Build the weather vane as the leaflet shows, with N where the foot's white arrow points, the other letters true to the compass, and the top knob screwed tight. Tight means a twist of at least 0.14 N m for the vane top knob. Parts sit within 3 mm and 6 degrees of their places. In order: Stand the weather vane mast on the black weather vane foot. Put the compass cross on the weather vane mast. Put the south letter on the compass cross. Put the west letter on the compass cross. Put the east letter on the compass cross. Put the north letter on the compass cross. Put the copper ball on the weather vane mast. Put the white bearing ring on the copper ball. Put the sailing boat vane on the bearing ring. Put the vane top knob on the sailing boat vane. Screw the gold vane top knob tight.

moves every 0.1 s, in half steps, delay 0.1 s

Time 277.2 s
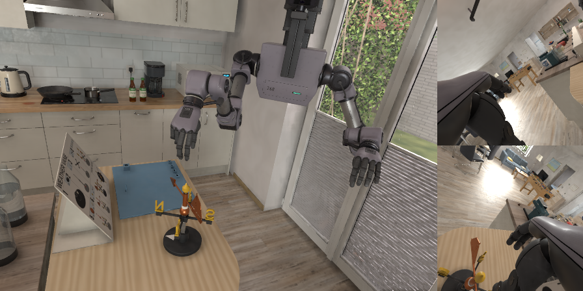C525 R482599439500600500478500403069t515505624i524588626m505589625r489540566l473538560e517597520 L621613438474584452542554573096t515512623i526395624m505394625r484394622l460398603e680621542

hold
hold
hold
hold
hold
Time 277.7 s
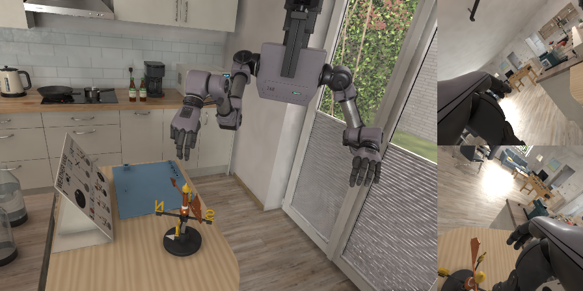C525 R482599439500600500478500403069t515505624i524589626m505589625r489540566l473538560e517597520 L621613438474584452542554573096t515512623i526395624m505394625r484394622l460398603e680621542

hold
hold
hold
hold
hold
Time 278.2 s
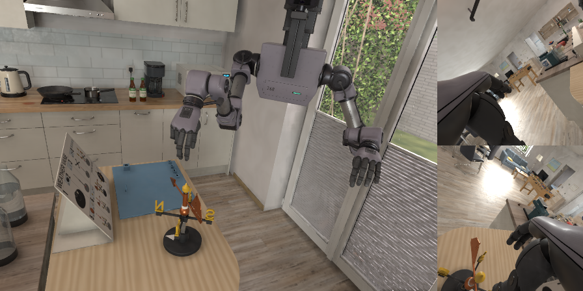C525 R482599439500600500478500403069t515505624i524589626m505589625r489540566l473538560e517597520 L621613438474584452542554573096t515512623i526395624m505394625r484394622l460398603e680621542

done
